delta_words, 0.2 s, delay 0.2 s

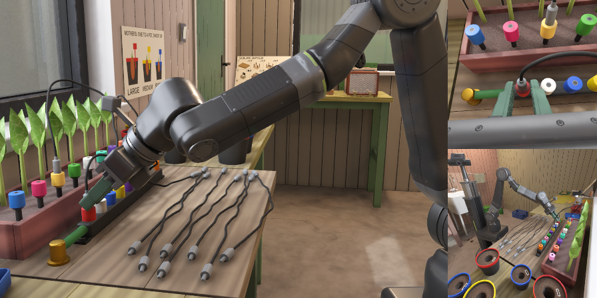R -223 247 713, -69 71 14, 19 -1 98, 24. Base. Camera 314, 0 22 98, 100 0 0

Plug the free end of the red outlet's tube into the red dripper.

R right 50 up 48 away 21 tipaway 3 ccw 4 tipright 5 B500500500
